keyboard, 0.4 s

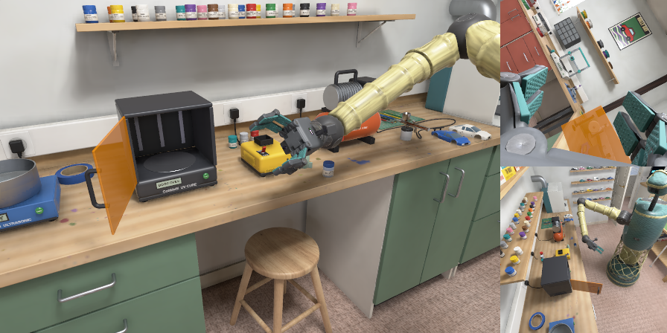R 37 245 643, -66 -14 -73, -44 -72 54, 96. Camera 1278, -1 41 91, 100 2 0

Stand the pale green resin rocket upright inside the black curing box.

> d22 f8 w43 i1 e7 j2 x4
